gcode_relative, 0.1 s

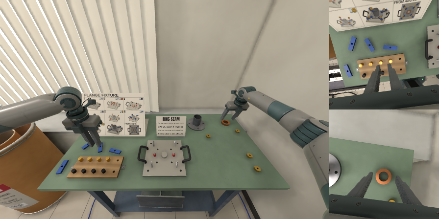R 792 -485 205, 24 0 -97, 0 -100 0, 75. L 486 343 298, 0 0 -100, 0 -100 0, 23. Base. Head 0 35. Camera 144 0 754, 81 0 -58, 0 -100 0

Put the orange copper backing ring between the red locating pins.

T1 G91 G1 X0.1 Y0.1 Z-7.7 A0.0 B0.0 C0.0 S70.4
